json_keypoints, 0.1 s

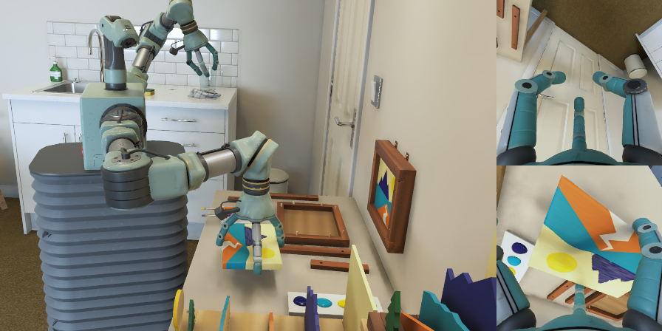R 327 -501 76, 0 0 -100, 16 99 0, 142, tips 0 -109 127, 75 44 143, -68 41 146. L 332 279 392, 40 8 -91, -70 67 -24, 47, tips 0 32 147, 27 -16 146, -27 -16 146. Base. Camera 79 -1412 593, 23 92 -31, 97 -23 4
{"right": {"points": [326.6, -500.6, 195.8, 313.6, -580.5, 75.7, 340.1, -420.6, 75.9], "thumb": [0.0, -108.7, 127.1], "index": [75.4, 43.8, 143.3], "middle": [-68.3, 40.5, 146.1]}, "left": {"points": [284.7, 268.7, 502.1, 308.6, 301.4, 384.2, 356.0, 256.4, 400.5], "thumb": [0.0, 31.7, 146.6], "index": [27.3, -15.9, 146.5], "middle": [-27.3, -15.9, 146.5]}, "base": [0.0, 0.0, 0.000]}

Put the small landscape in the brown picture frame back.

{"right": {"points": [373.0, -459.1, 204.0, 358.2, -537.5, 83.2, 388.9, -378.4, 84.8], "thumb": [0.0, -109.4, 127.7], "index": [63.7, 42.3, 147.3], "middle": [-55.3, 38.9, 149.2]}, "left": {"points": [285.5, 268.9, 501.8, 309.4, 301.5, 383.9, 356.7, 256.6, 400.2], "index": [27.2, -16.2, 147.0], "middle": [-27.3, -16.2, 147.0]}, "base": [0.0, 0.1, 0.000]}
